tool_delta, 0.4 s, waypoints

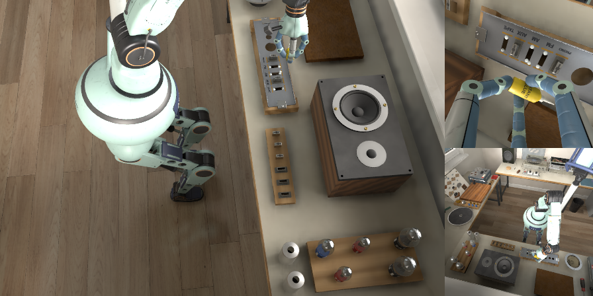R 194 1097 849, -1 95 -31, 8 31 95, 24, tips 0 -19 145, 17 10 146, -17 10 146. Base. Camera 1202, -2 90 43, 100 2 0

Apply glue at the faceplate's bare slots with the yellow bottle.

R434457550475509535485t500504499i489496495m510496496 B500500500
